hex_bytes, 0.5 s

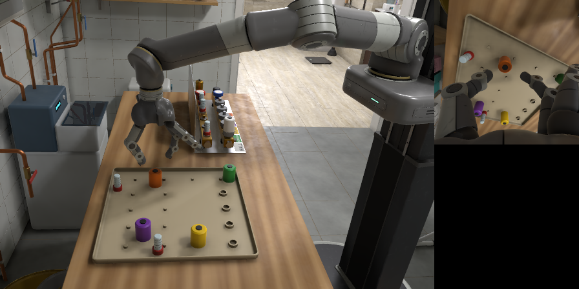R -140 571 989, 4 100 2, 89 -5 46, 58, tips 0 -41 175, 30 122 159, 0 40 178, -30 122 159. Base. Camera 677, 3 47 88, 100 -6 0

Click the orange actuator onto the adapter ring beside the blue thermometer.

7FB7F08E08058027F09E6800800800800800800800800800800800800800800800
